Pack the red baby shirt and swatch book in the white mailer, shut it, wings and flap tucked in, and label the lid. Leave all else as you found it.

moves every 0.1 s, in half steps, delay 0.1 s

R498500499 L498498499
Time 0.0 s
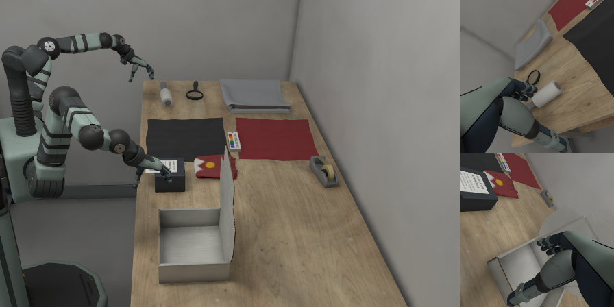C533 R454737564499600501590500544081t513490603i518589604m503590605r489590602e387685591 L417751774499600500410499456081t513510603i518411604m503411605r489410602e334701726

R498496499 L498496499
R498488499e502488499 L498486499e504490501
R498476499e502476501 L499474498e502476501
R498464499e502464501 L499464498e502464501
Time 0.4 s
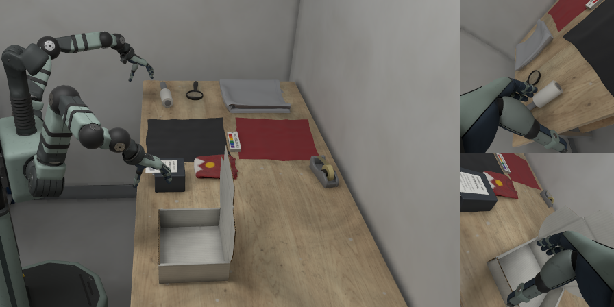C533 R454735564499600501590501544081t513490603i518589604m503590605r489590602e387682590 L417748774499600500410499456081t513510603i518411604m503411605r489410602e334698726

R498454499e502458499 L498456499e504460499
R499446498e499456496 L498446499e505456496
R499448498e499458496 L498446499e505456496
R498454499e502458499 L498452499e504458499
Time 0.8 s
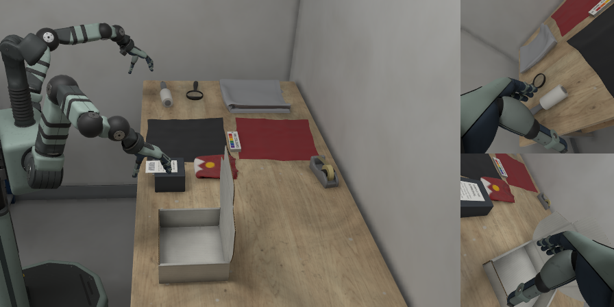C533 R455725564499600501590500544081t513490603i518589604m503590605r489590602e387675590 L417739774499600500410499456081t513510603i518411604m503411605r489410602e334691726

R498458499e502458501 L498456499e502460501
R498458499e502458501 L499458498e502460501
R498456499e502458499 L499456498e504458501
R498456499e502458499 L498456499e504458501
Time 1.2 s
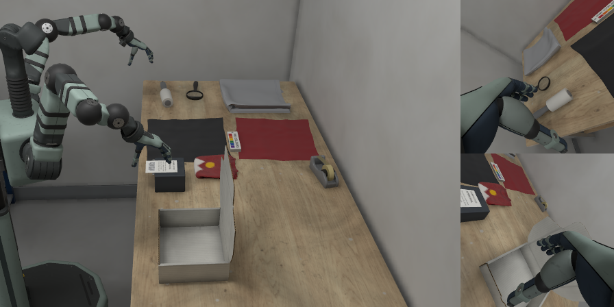C533 R454716564499600501590501544081t513490603i518589604m503590605r489590602e387666590 L417730774499600499410499456081t513510603i518411604m503411605r489410602e334682726

R499458498e502458501 L498458499e502460501
R499458498e502458501 L498458499e502460501
R498458499e502458501 L498458499e502460501
R498456499e502458499 L498456499e504458499
